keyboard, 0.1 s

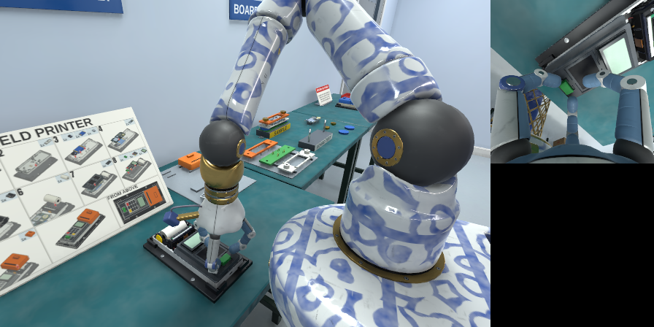R -44 416 402, -4 100 3, 19 -2 98, 37, tips 0 -27 133, 23 13 133, -23 13 133. Base. Camera 469, 1 45 89, 100 -2 0

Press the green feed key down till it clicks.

> a4 r1 s4
